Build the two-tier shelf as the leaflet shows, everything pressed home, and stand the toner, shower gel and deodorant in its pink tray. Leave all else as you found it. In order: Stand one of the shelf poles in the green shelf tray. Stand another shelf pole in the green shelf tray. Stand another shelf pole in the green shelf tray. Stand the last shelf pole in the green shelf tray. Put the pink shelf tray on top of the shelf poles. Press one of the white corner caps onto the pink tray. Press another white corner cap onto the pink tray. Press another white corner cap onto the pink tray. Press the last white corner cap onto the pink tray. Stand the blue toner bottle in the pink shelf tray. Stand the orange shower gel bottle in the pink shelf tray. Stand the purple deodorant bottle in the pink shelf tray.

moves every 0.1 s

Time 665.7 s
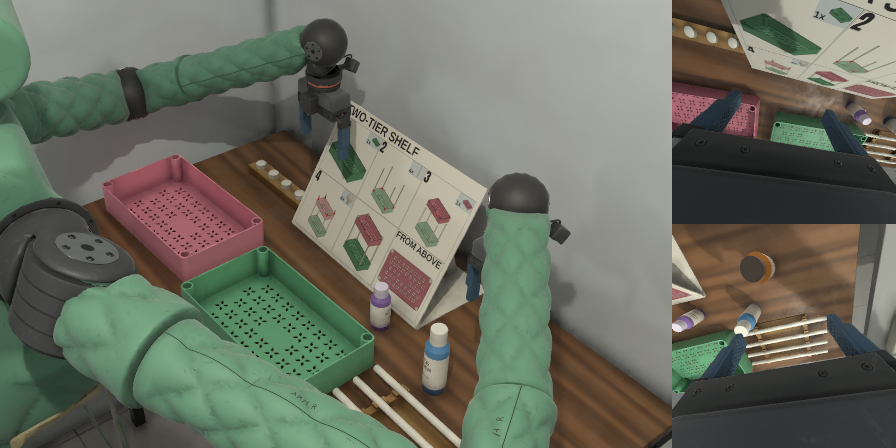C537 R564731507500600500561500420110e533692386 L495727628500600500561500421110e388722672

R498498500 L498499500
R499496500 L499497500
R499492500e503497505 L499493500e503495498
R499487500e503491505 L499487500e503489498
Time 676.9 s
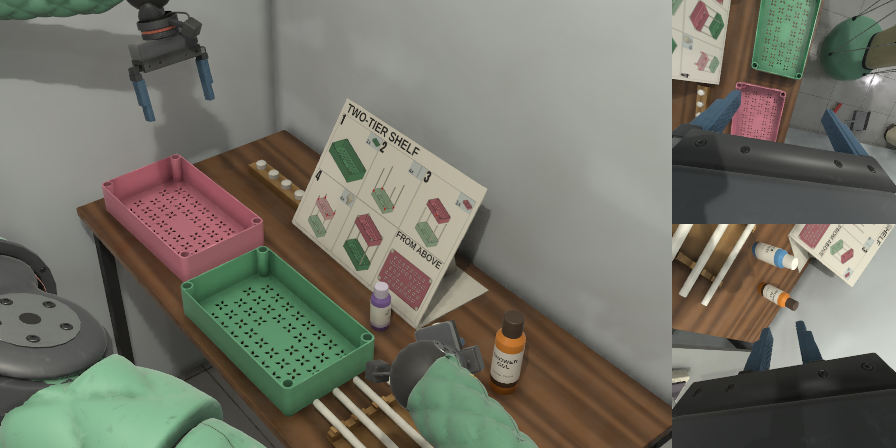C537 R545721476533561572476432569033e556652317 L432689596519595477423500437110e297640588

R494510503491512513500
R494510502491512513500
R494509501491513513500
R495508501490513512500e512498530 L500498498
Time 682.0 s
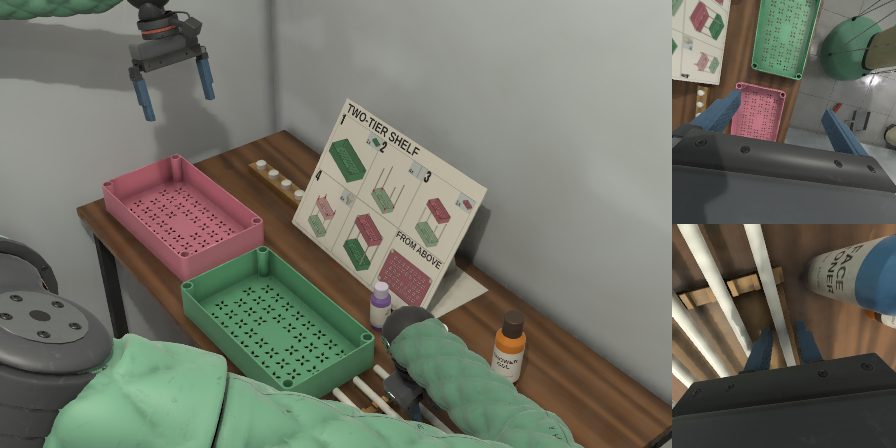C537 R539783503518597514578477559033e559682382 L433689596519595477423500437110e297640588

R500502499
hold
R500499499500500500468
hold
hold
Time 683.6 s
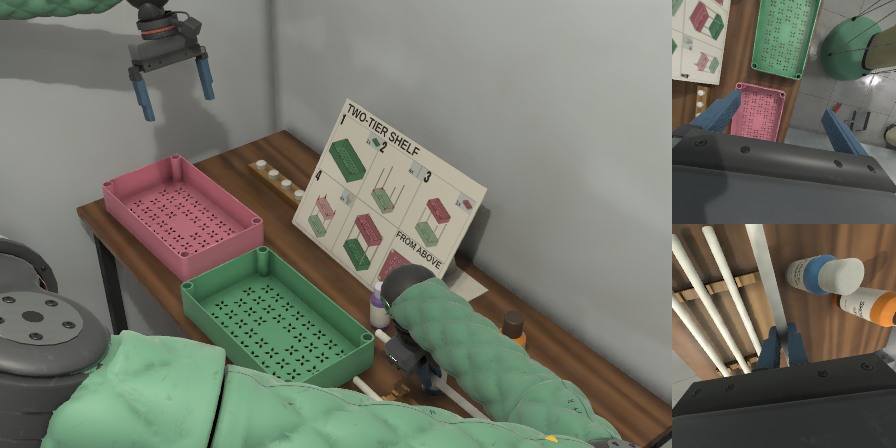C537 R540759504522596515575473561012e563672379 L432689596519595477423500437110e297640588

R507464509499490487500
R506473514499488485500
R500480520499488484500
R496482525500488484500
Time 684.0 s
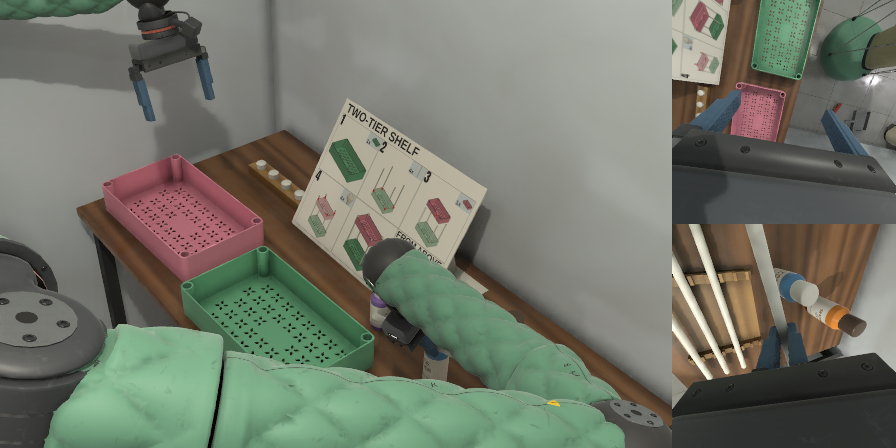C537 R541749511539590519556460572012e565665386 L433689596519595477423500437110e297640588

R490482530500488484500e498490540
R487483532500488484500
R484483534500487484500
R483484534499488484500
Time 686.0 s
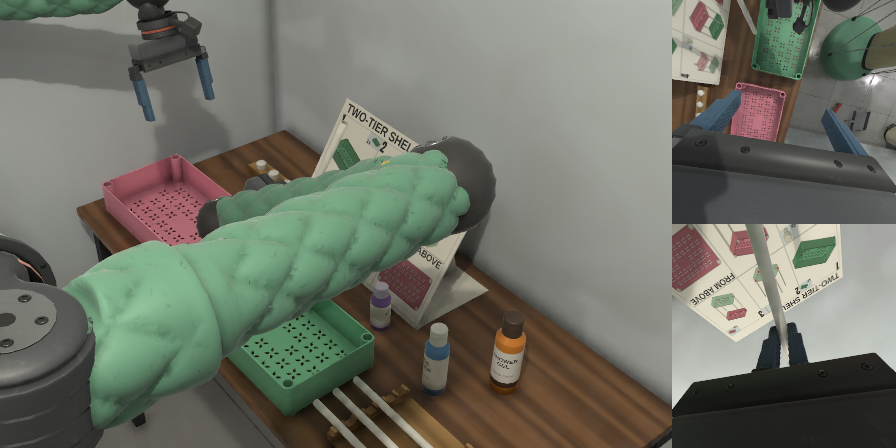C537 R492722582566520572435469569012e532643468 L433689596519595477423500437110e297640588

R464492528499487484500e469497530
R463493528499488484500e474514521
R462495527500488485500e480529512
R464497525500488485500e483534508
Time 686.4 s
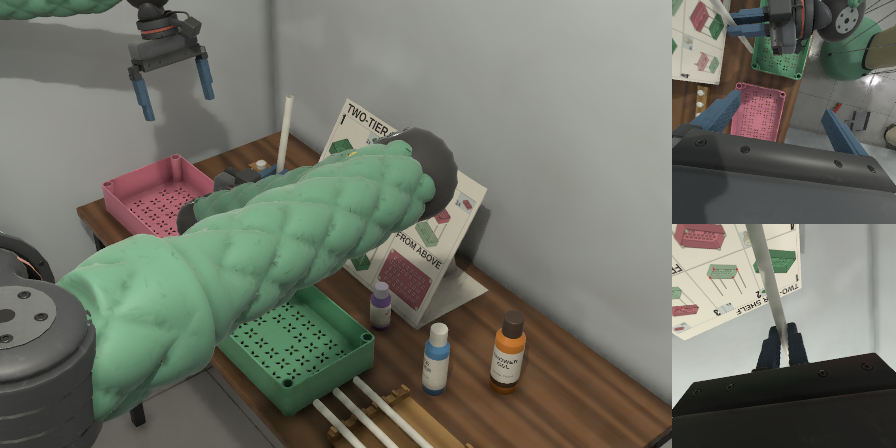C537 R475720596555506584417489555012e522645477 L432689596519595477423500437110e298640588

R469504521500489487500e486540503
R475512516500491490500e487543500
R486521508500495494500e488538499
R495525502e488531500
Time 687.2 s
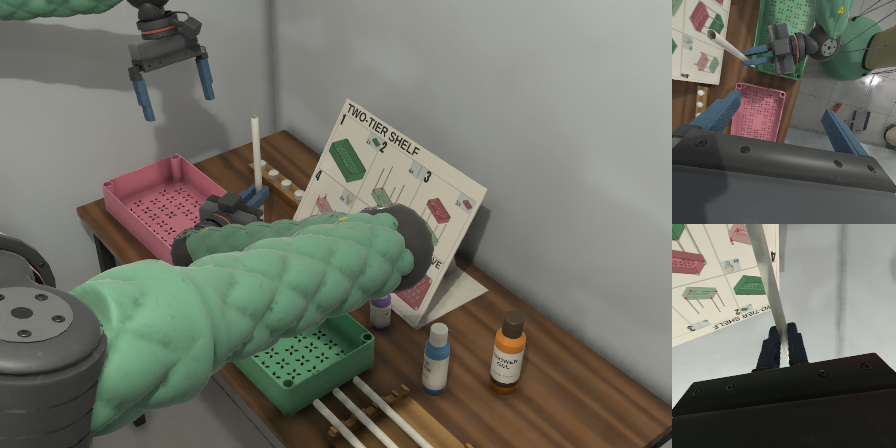C537 R466735602546500589411500546012e516671474 L433689596519595477423500437110e298640588

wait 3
R500498499
hold
R500497499
hold
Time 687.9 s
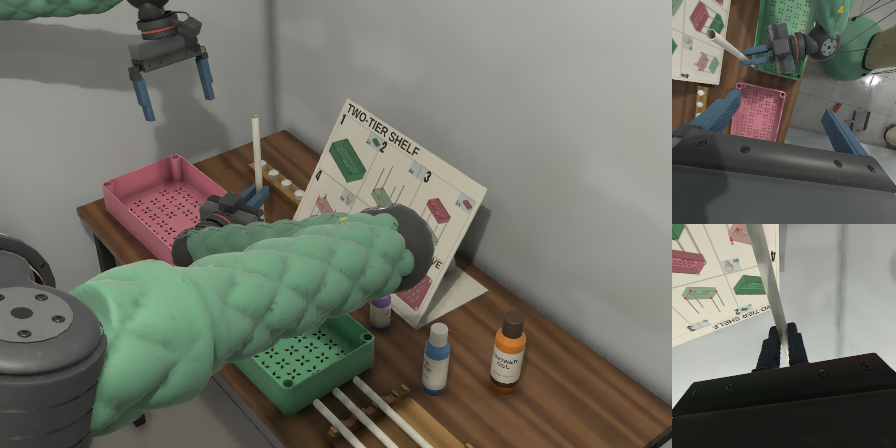C537 R466735602545500589411500545012e517671474 L433689596519595477423500437110e298640588

hold
hold
R500499499
R499502498
R499504498
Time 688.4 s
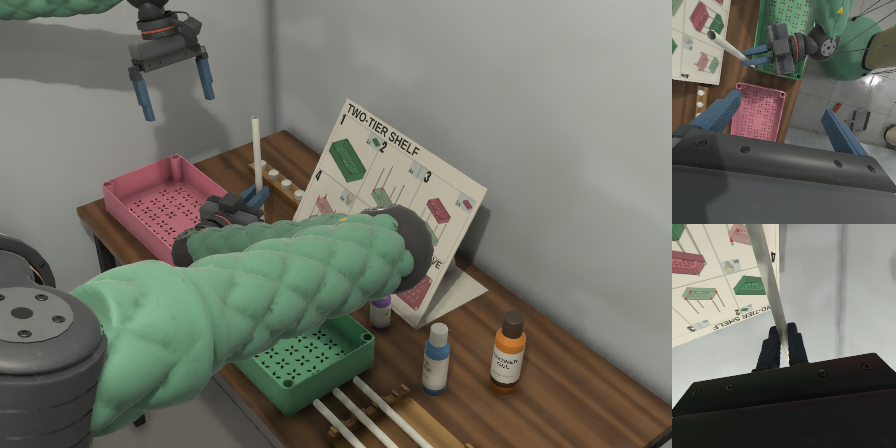C537 R466736602545500589411500545012e516671474 L433689596519595477423500437110e298640588

R499504498
R499504498
R499504498
R499504498
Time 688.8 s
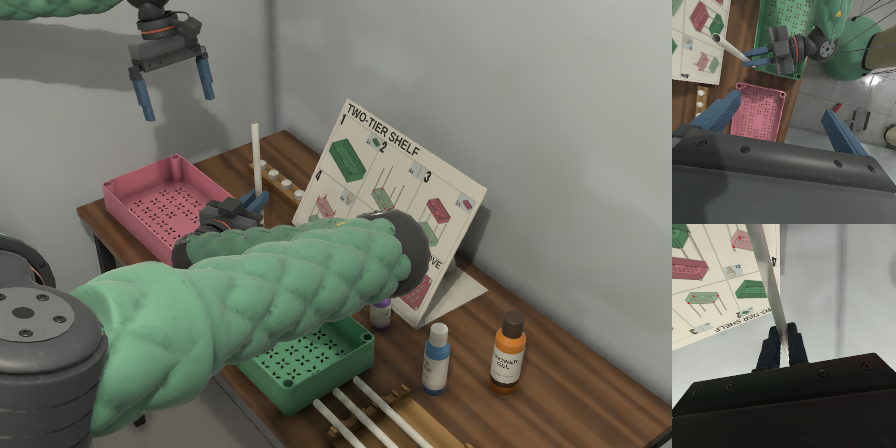C537 R465738602546500589411500546012e515673474 L433689596519595477423500437110e298640588

R500504498
R500504499
R500504499
R500504499
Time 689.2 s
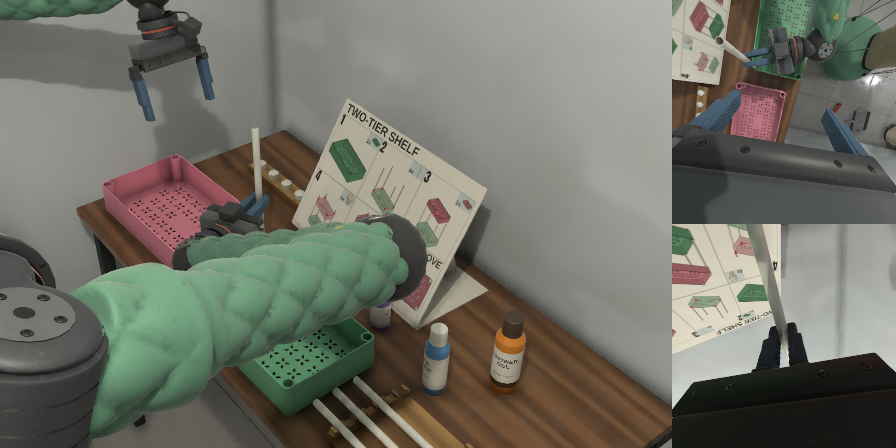C537 R465740602546500589411500546012e515674474 L433689596519595477423500437110e298640588

R500504498
R500504498
R499504499
R499504499
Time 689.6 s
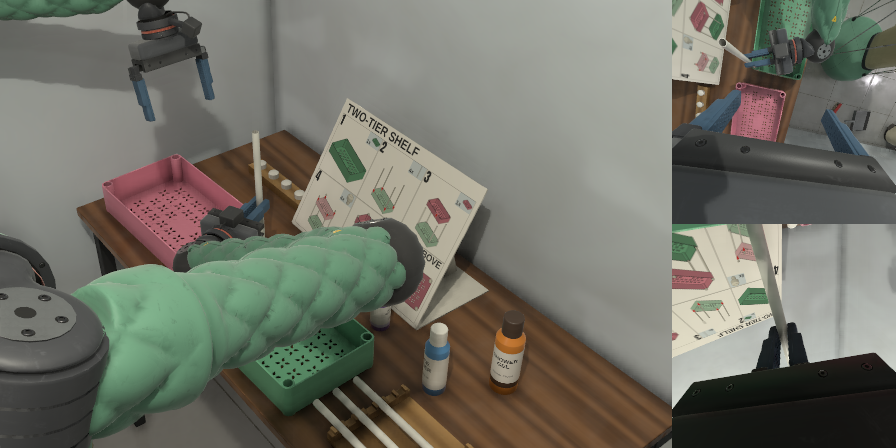C537 R465743602545500589411500545012e514676473 L433689596519595477423500437110e298640588

R499504499
R500505498
R500505498e493512499
R500504499e493517497
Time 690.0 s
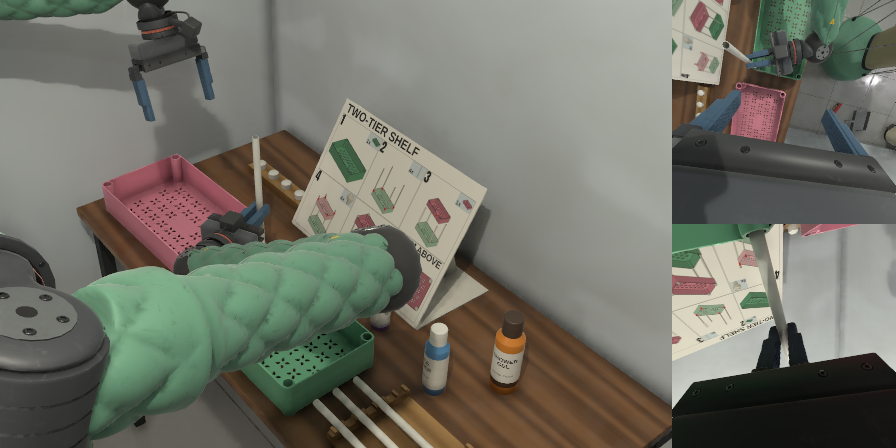C537 R465746602546500589411500546012e513679473 L433689596519595477423500437110e298640588

R500503499e494518495
R500504498e494515497
R500504498
R500504499
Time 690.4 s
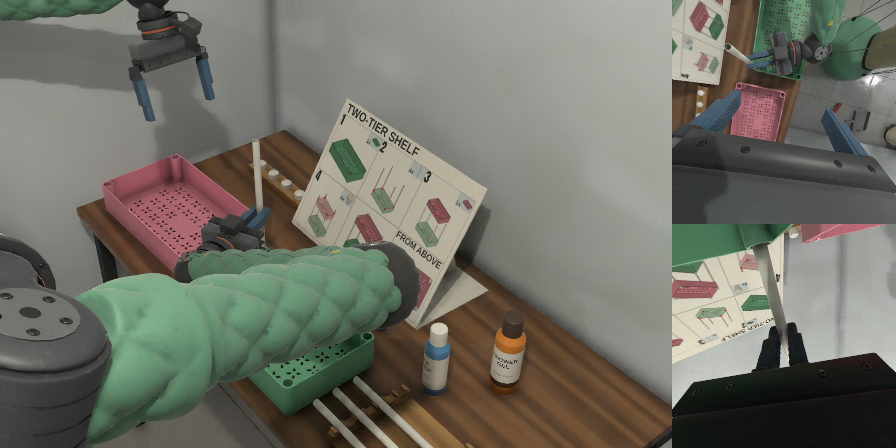C537 R465747602546500589411500546012e513683471 L433689596519595477423500437110e298640588

R500505499
R500498499
hold
hold
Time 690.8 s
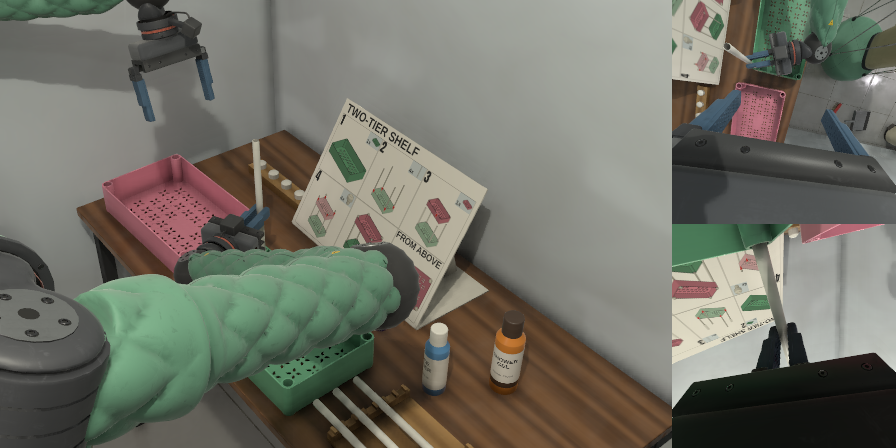C537 R465747602546500589411500546012e513683471 L433689596519595477423500437110e298641588

R500498498
hold
hold
R500498498500500500521
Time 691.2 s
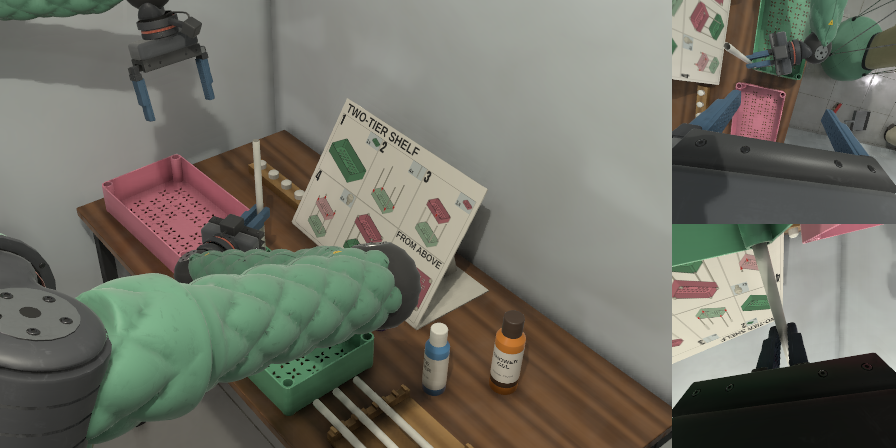C537 R465747602545500589411500545012e513683470 L433689596519595477423500437110e298640588

hold
hold
hold
R498498496
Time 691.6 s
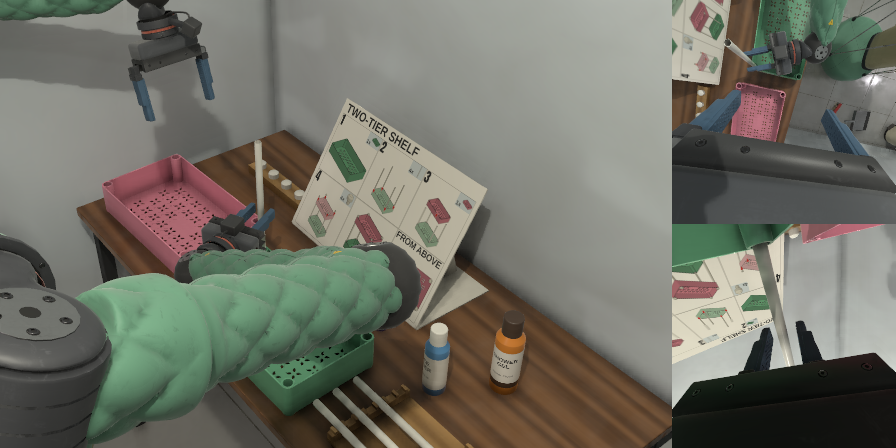C537 R466747602546500589411500546033e513683470 L433689596519595477423500437110e298640588

R493498486
R488499473500500501500
R490498460499500506500
R498498454497499511500e525502476
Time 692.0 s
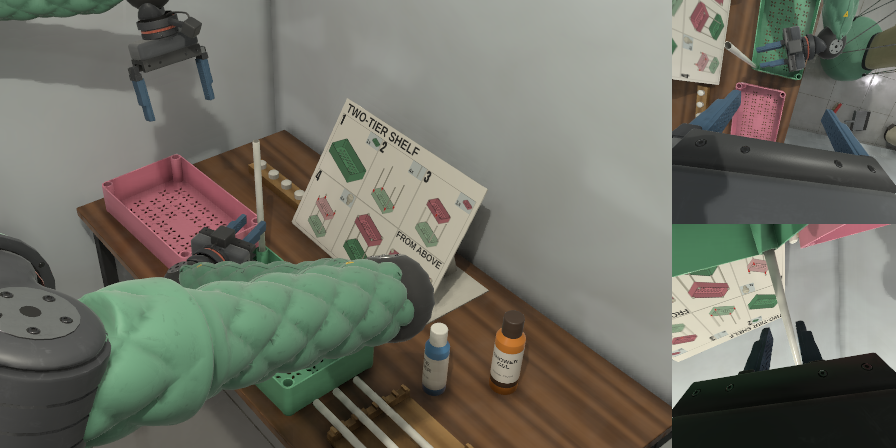C537 R462747590545504589411496545033e517685466 L433689596519595477423500437110e298640588

R508497457495498515500e531497472
R514497462495498518500e533495468
R516497466495498519500e532496466
R517497466494497520500e532494464
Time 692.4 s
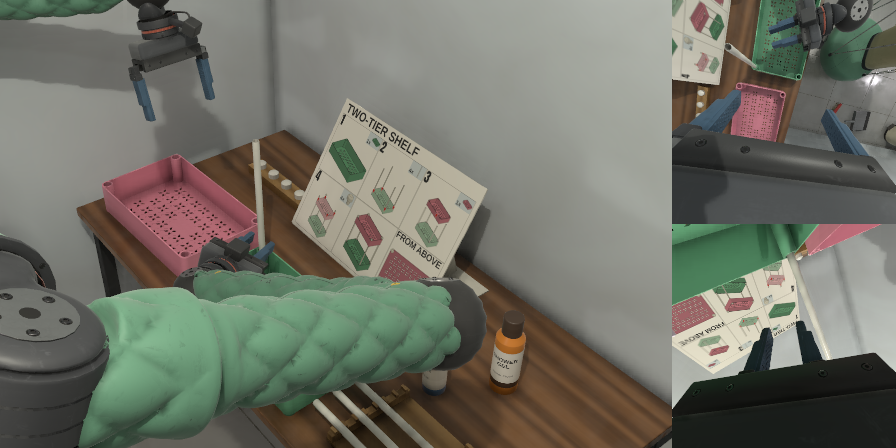C537 R467747575539522589413477544033e531683452 L433689596519595477423500437110e298640588

R516498466494497519500e531494463
R517496466494498519500e530492462
R516497465494498519500e527492462
R516496466494498519500e526490461
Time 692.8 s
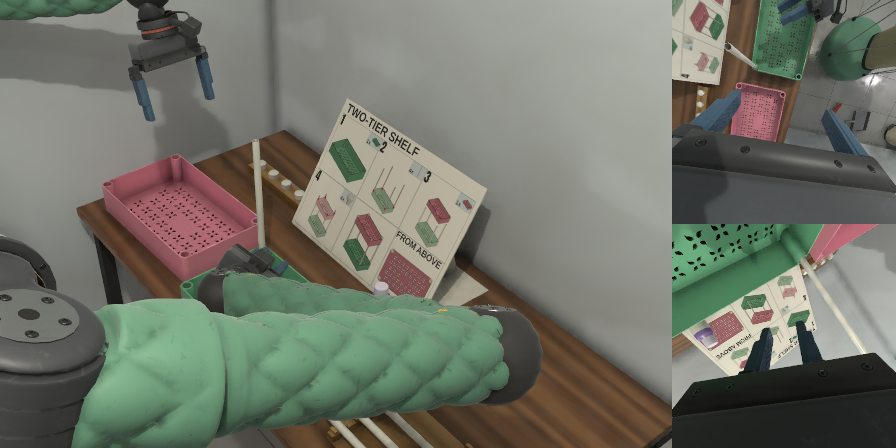C537 R474746561528539588421457544033e545680435 L433688596519595477423500437110e297640588

R515498466494500519500e523492461
R516499465494501519500e521492462
R517499465494503519500e519492462
R517500465494505518500e516493464
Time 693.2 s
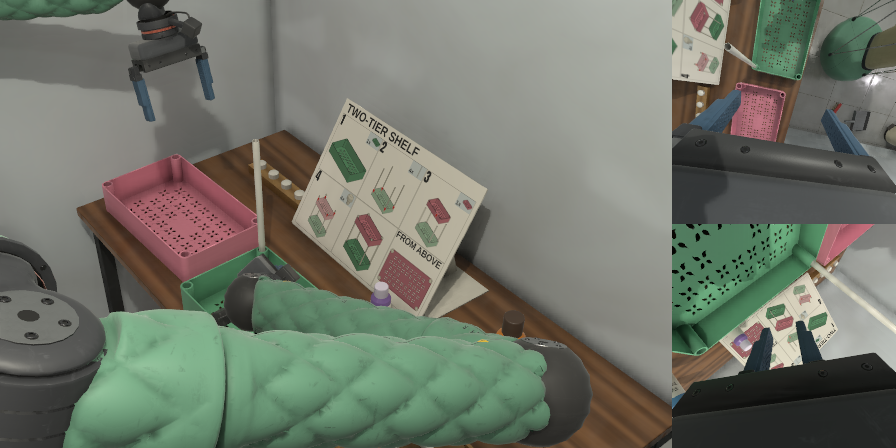C537 R481746547518553583436442550033e554676418 L433689596519595477423500437110e297640588

R517500465493507518500
R516502466493508517500
R515503468492509516500
R515503469492511515500
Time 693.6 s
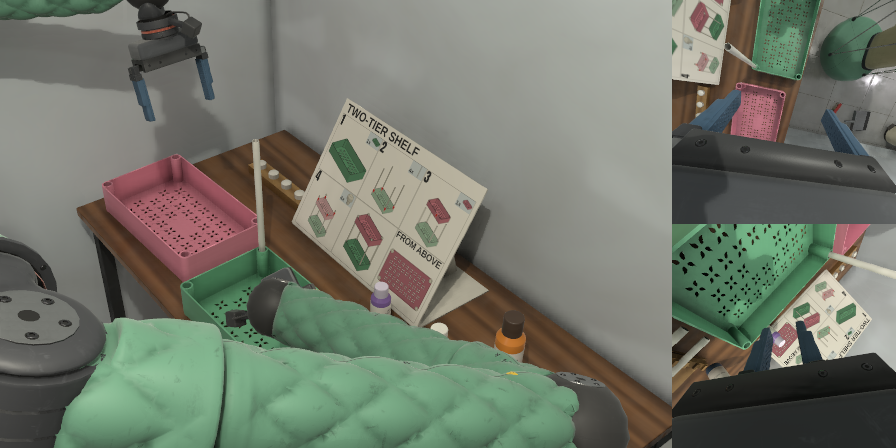C537 R488747533513565575458435564033e559674403 L433689596519595477423500437110e297640588

R515503470492512514500
R514505471492513513500
R513505472492514512500e504496485
R513505473491514511500
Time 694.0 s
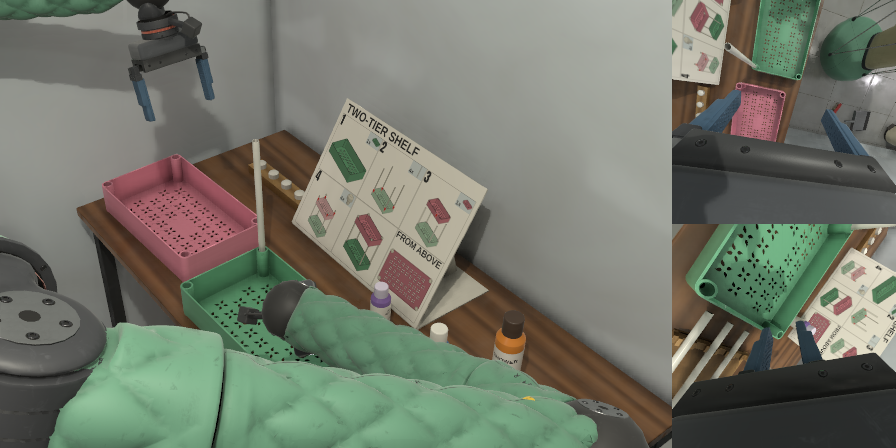C537 R493750522514575565483438576033e562673393 L433689596519595477423500437110e297640588

R513505474491514510500
R512505474491515510500
R511506475491516509500
R511506476491516508500
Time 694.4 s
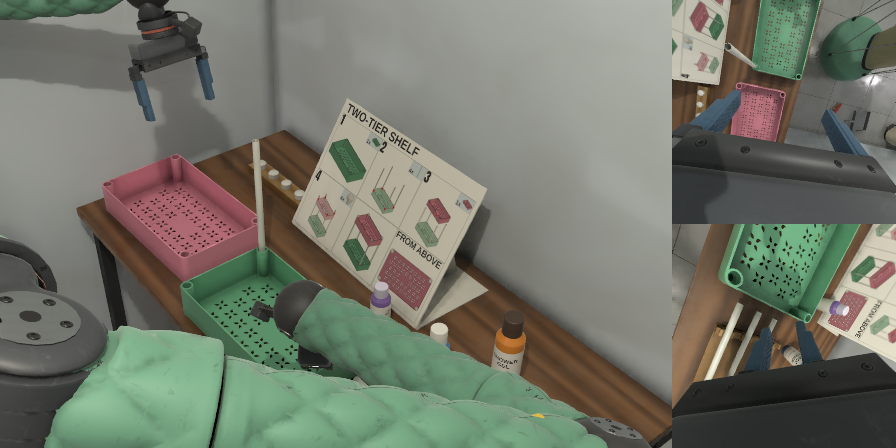C537 R498752512515585551509447585033e563673387 L433689596519595477423500437110e297640588

R511506477491516508500
R510506477491516508500
R510506478491516507500
R510507477490516507500
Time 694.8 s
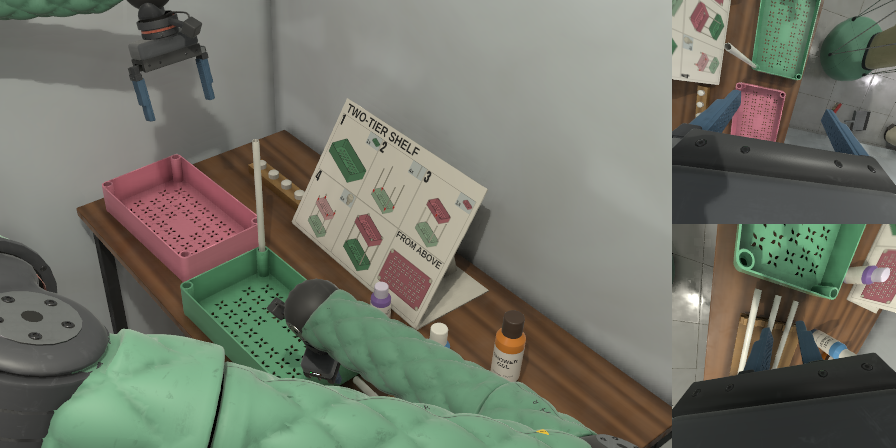C537 R503755503516592536534461586033e563674382 L433689596519595477423500437110e297640588

R510507477490516508500e500500496
R509506478491516508500e501499495
R509505478491516508500
R508507477490517508500
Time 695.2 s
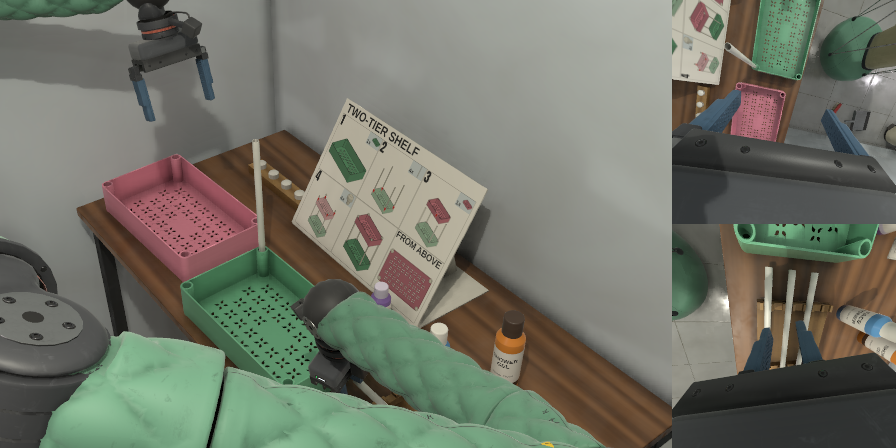C537 R507758494511597520557478579033e563674378 L433689596519595477423500437110e297640588

R509508477490516507500
R509512478491516507500
R509519478491516508500
R507527479491515507500
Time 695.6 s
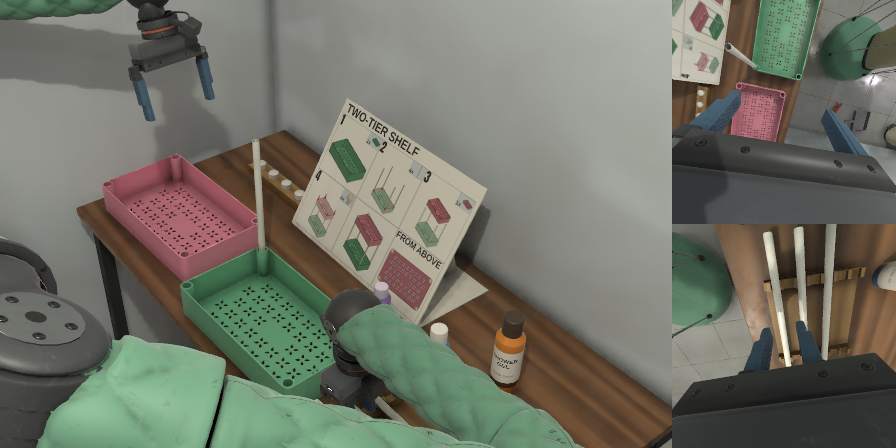C537 R510765485503600505575495566033e562676374 L433689596519595477423500437110e297640588

R505530485494510505500
R503528492497505502500
R501517497499502501500
hold
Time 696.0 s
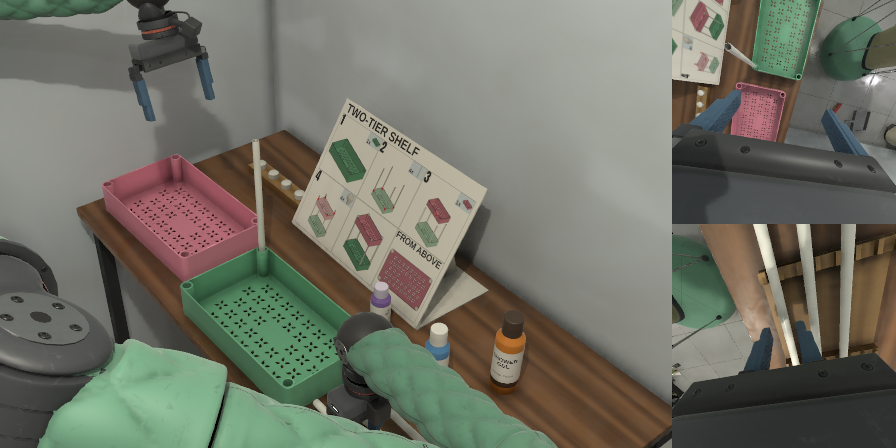C537 R512775483500600500580500560033e560681372 L433689596519595477423500437110e297640588

hold
hold
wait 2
R499500499
hold
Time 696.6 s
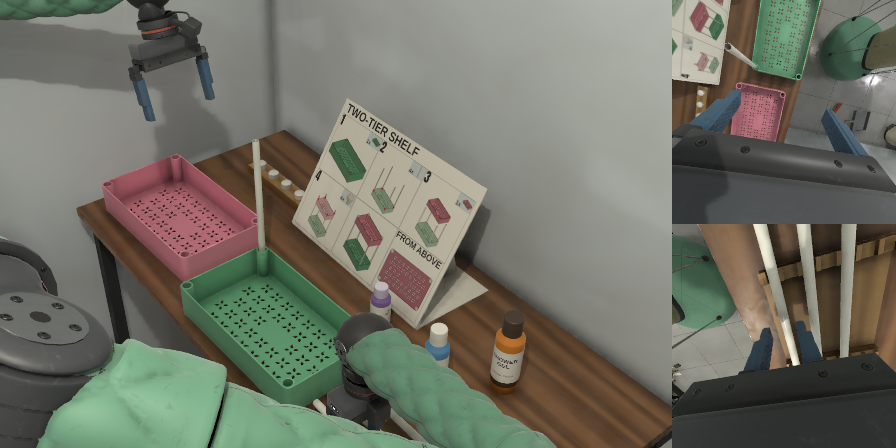C537 R511775483500600500580500560033e560681372 L433689596519595477423500437110e297640588

hold
hold
R501509499e499502507
R502519500500499499500
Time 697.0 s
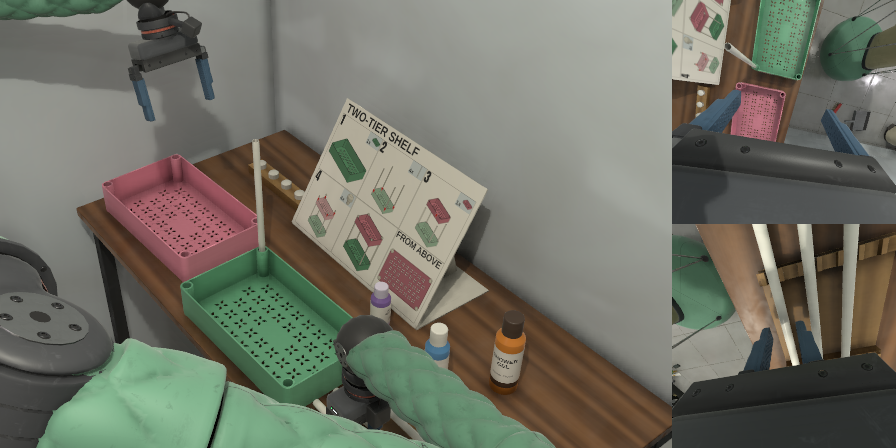C537 R512778483500600500580500560033e560682373 L433688596519595477423500437110e297640588

R501522500
R500518499
R501510499
hold
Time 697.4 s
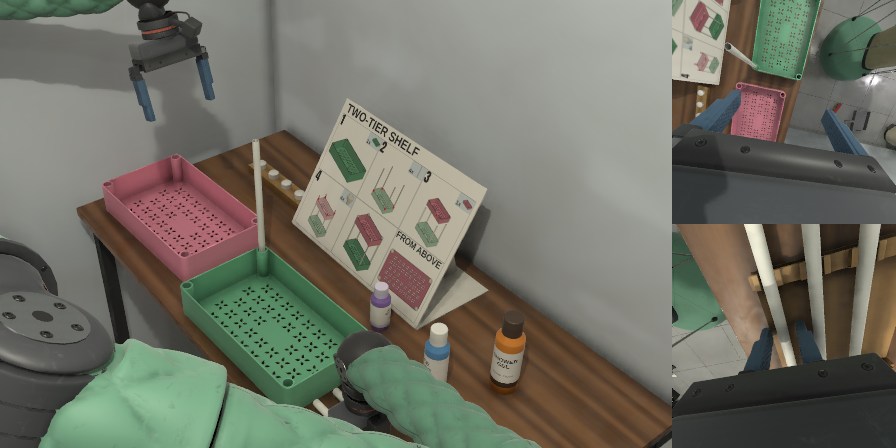C537 R512784483501600500580500561033e558685374 L433689596519595477423500437110e297640588

hold
R500498498500500500468
hold
R500499499
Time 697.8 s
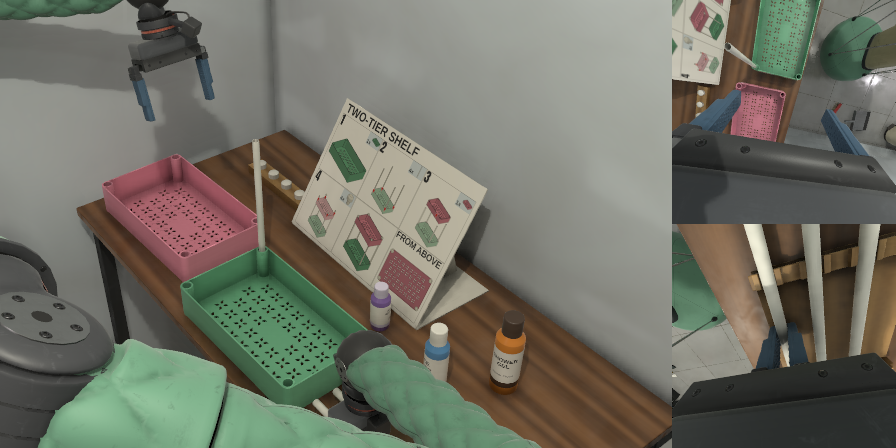C537 R512784483501600500580500561012e558685374 L433689596519595477423500437110e297640588

hold
hold
hold
R501486500501499499500
R502472501501497497500
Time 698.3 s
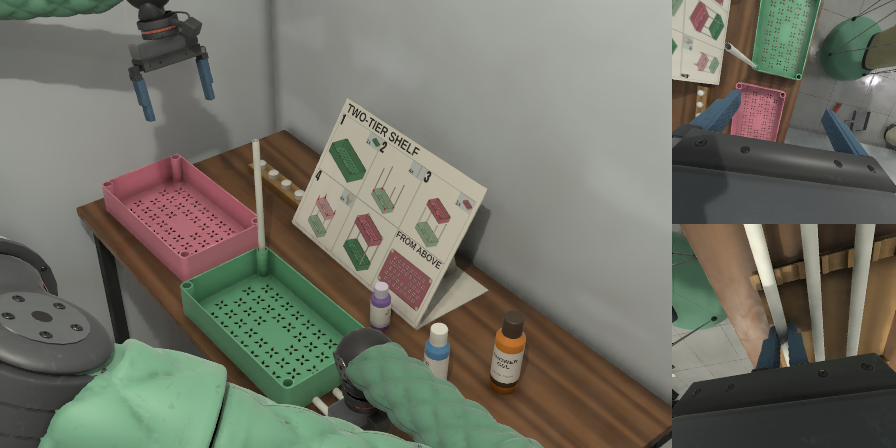C537 R512781483502600501579498561012e559684374 L433689596519595477423500437110e297640588

R506460504501493492500
R509457507501490488500
R508459512501488486500e509477522
R504466516501487485500e507480528
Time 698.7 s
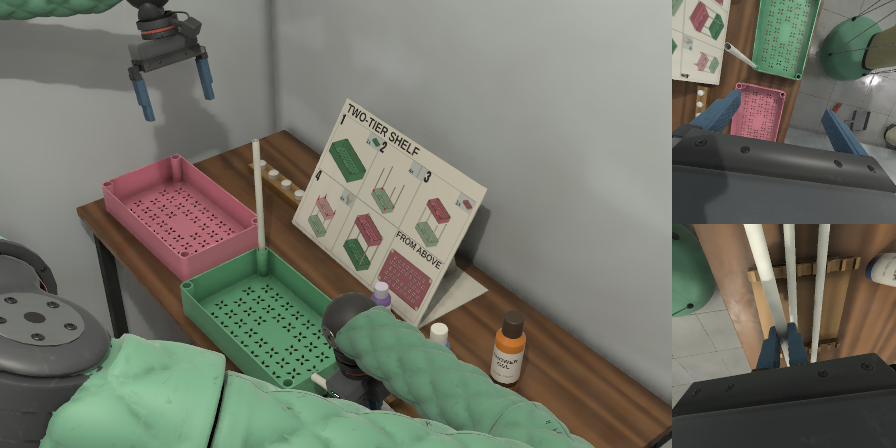C537 R515765487518598504568485572012e562676377 L432689596519595477423500437110e297640588

R499472521501487485500e504485533
R494478524502488485500e500491538
R490482527502488485500e498492543
R487484529502488485500e495495545
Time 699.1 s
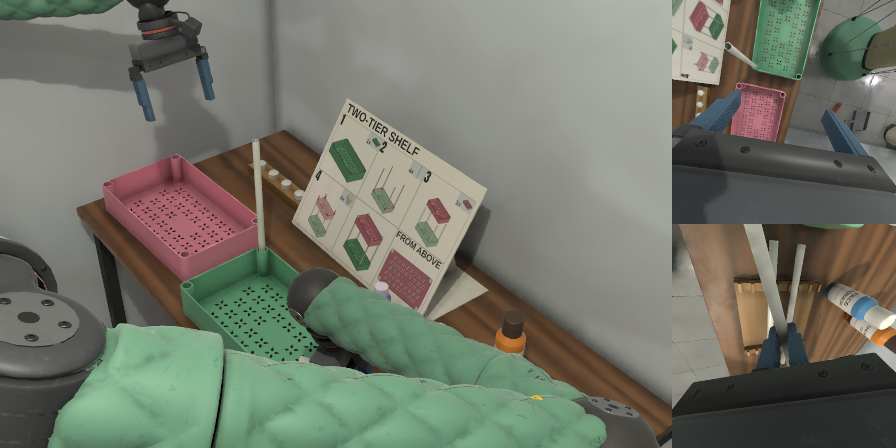C537 R513757498537592511549471582012e563670391 L433689596519595477423500437110e297640588

R485484531502487485500e493495548
R483485531502487485500e491496548
R483486530502487485500e490494547
R482485531502487485500e488491549
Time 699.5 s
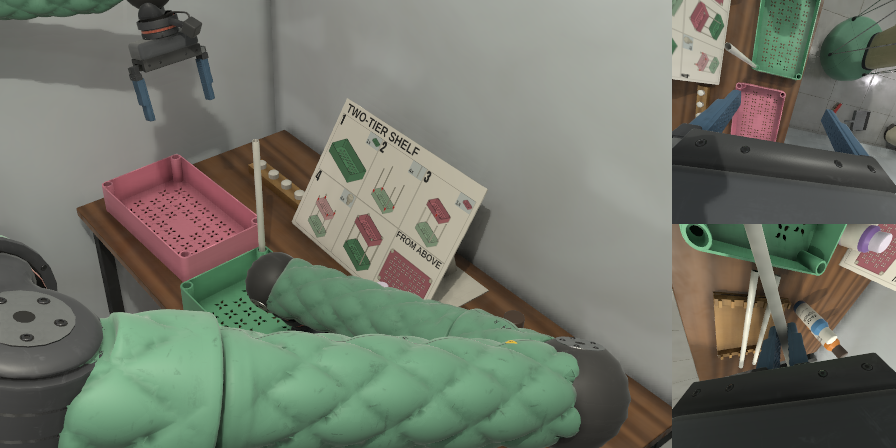C537 R506751511553582521526461588012e560668410 L433689596519595477423500437110e297640588

R479485531502488485500
R478484531502488485500
R477485530502488486500
R477486529501487486500
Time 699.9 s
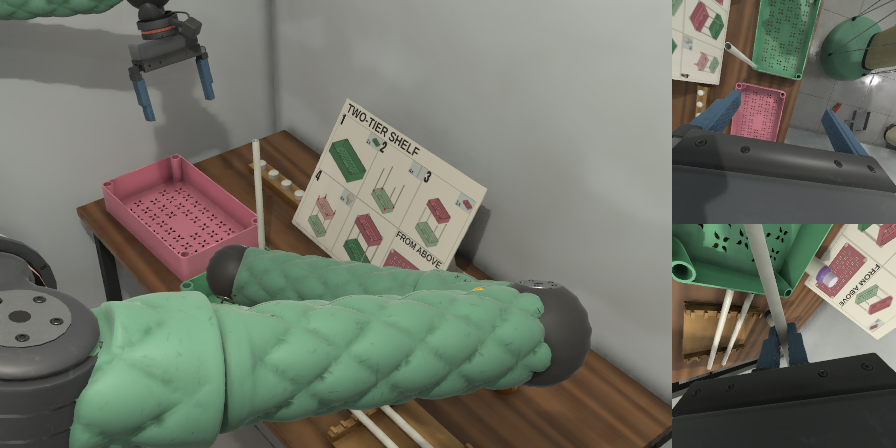C537 R497745525564570533502455590012e554664428 L433689596519595477423500437110e297640588

R475485530502487485500e479487548
R473485529502487485500e477486548
R472486529502487486500e476487545
R471487528502487485500
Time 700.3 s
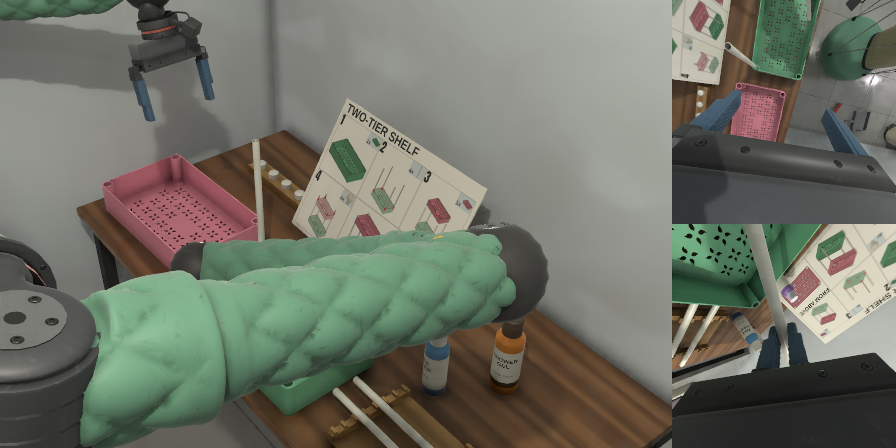C537 R486740537569554547475456586012e545658447 L433689596519595477423500437110e297640588

R471486528502488485500
R469487527502488486500
R468487527502488486500e469487540
R467488526502487485500e467484540
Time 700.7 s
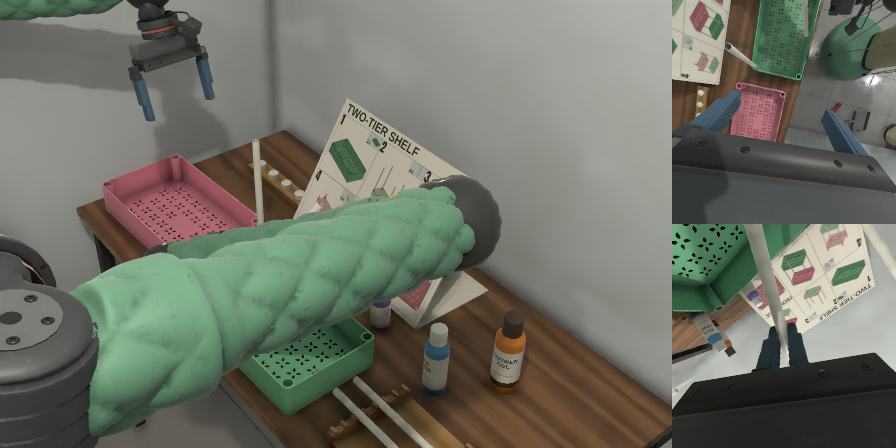C537 R473735549570538561452461579012e534653464 L433689596519595477423500437110e297640588

R467489525501487485500
R466490525501487485500
R466490524502488486500e472504524
R463491524502487486500e478517515
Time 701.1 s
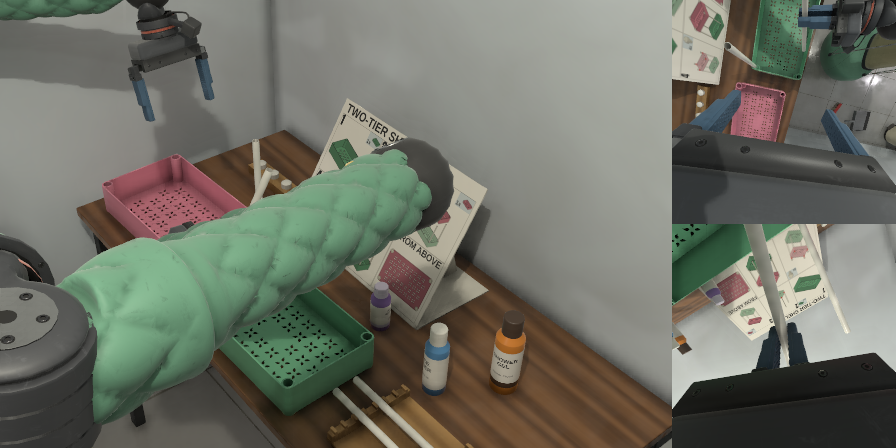C537 R459732560564523574432473568012e521649477 L432689596519595477423500437110e298640588

R463492522502487486500e483526508
R465492521502487485500e483527506
R463494521502487485500e482527506
R462495520502487485500e484526504
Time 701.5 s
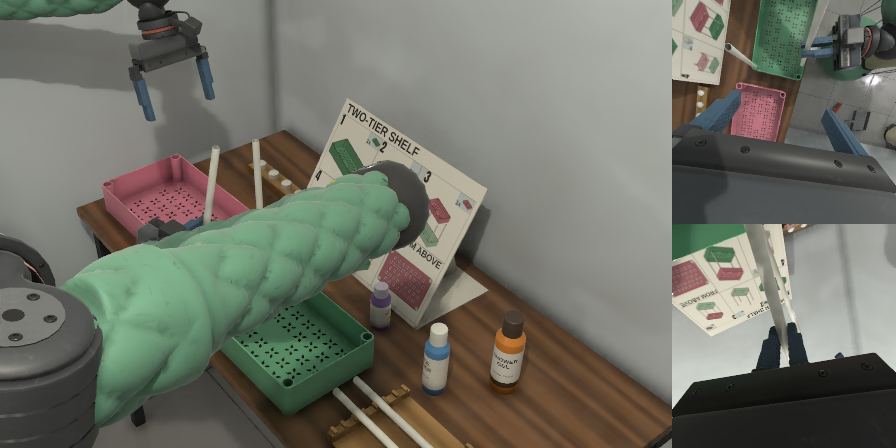C537 R444729570553509584417487554012e515658480 L433689596519595477423500437110e298640588

R464500518502487486500e486529501
R468505515502489488500e488533497
R479512510502492492500e491536492
R489516504501495496500e494535489
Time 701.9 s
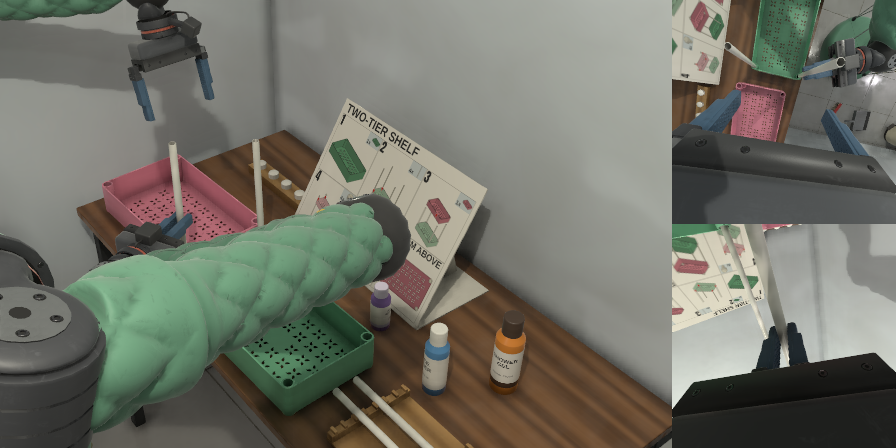C537 R432733576542500591409499542012e510671479 L432689596519595477423500437110e298640588

R497512500e497525491
hold
R499499498
R499499498
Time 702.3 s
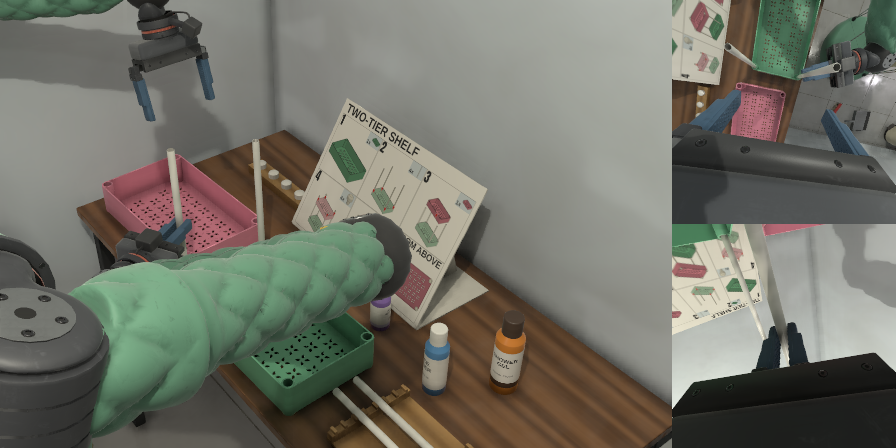C537 R432735576541499591409499541012e510676476 L433689596519595477423500437110e298640588

hold
hold
R500499498
R500501498e498511496
R499503499e498517493
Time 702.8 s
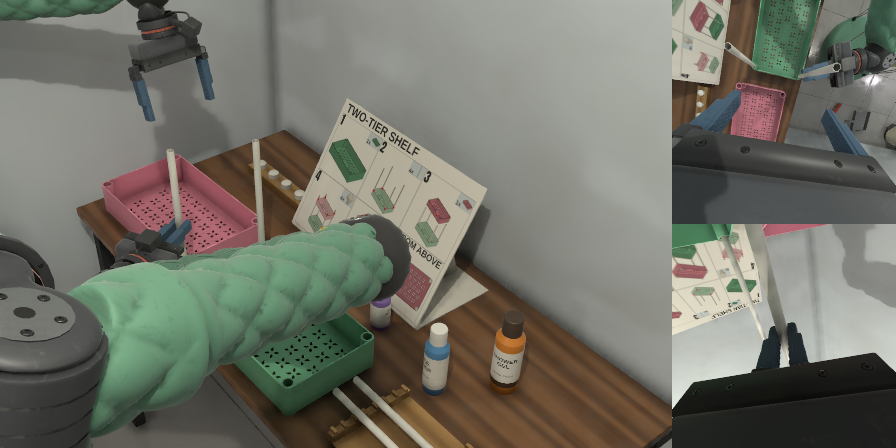C537 R432736576541500591409499541012e510678476 L433689596519595477423500437110e298641588

R500503499e498518492
R500502499e498517492
R500504498e498517492
R499504498e497518492
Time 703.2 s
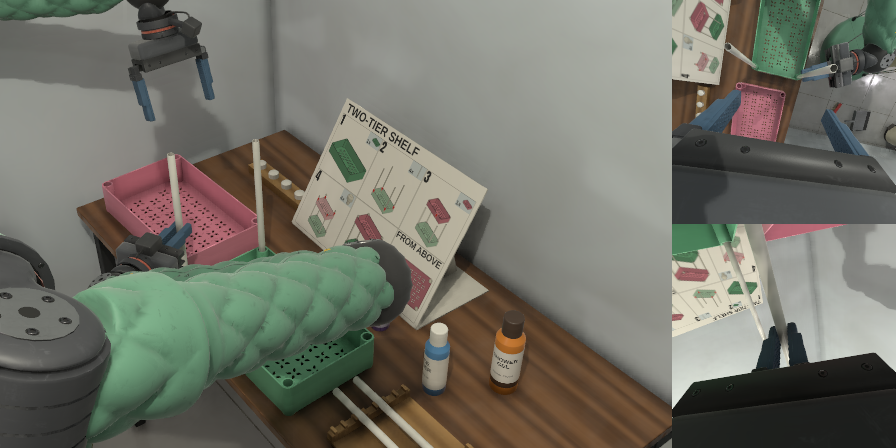C537 R432738576541500591409500541012e510684472 L433689596519595477423500437110e298641588

R500504498e497517492
R500504499e496514494
R500505499e496510497
R500505499
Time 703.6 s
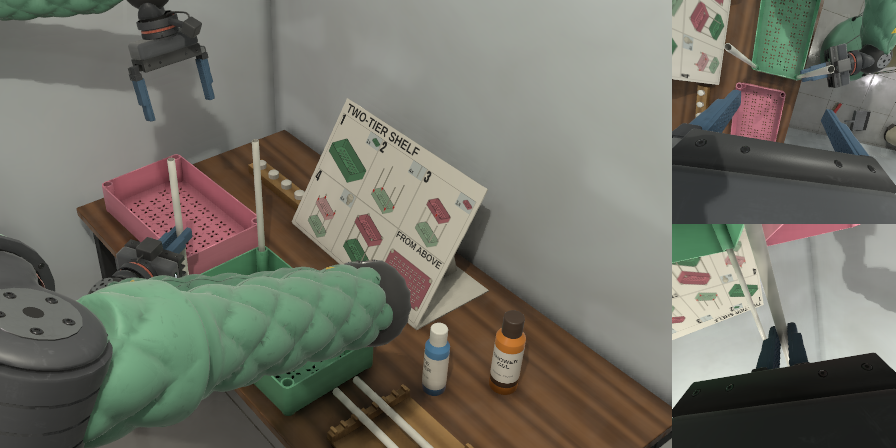C537 R432740576541500591409499541012e510690469 L433689596519595477423500437110e298641588

R500504498
R500504498
R500504499
R500505499
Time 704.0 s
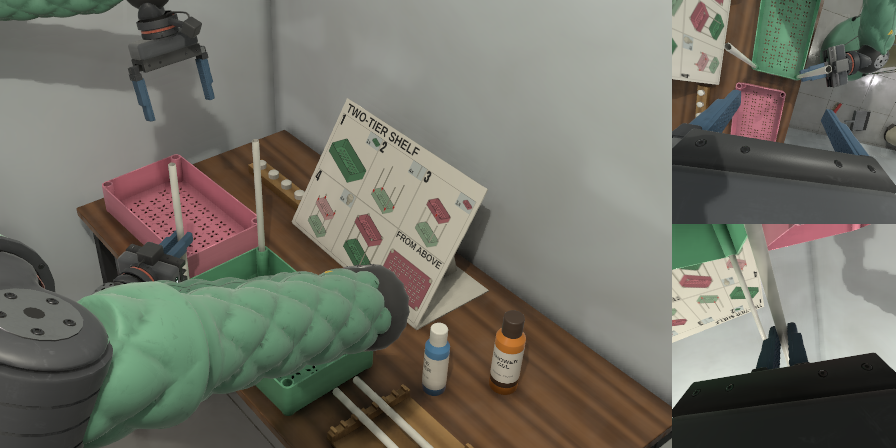C537 R432743576541500591409499541012e509691468 L433689596519595477423500437110e298641588

R500505498
R500505498
R500504499
R499504499
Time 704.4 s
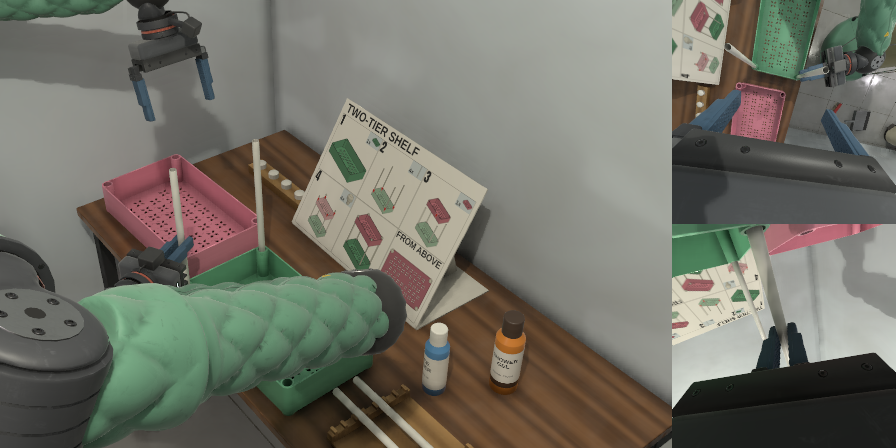C537 R432745576541500591409499541012e509693468 L433689596519595477423500437110e298641588

R499504499
R500504499
R500504499
R500504498
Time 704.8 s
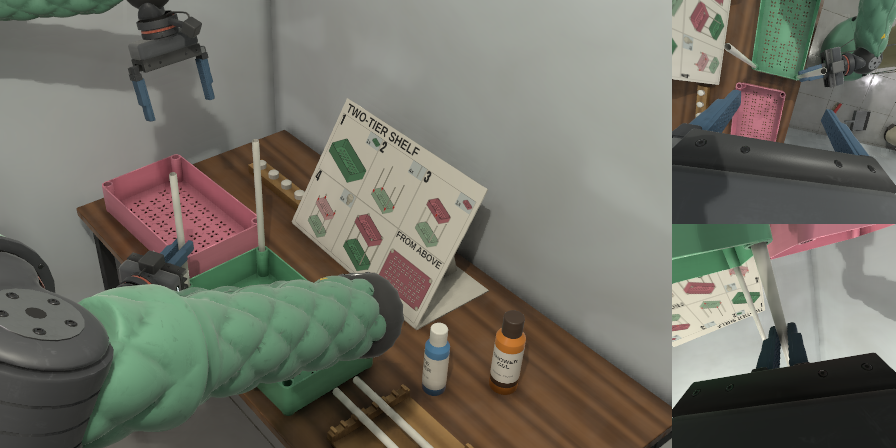C537 R432747576541499591409500541012e508694468 L433689596519595477423500437110e298641588

R500506498
R500498499
hold
hold
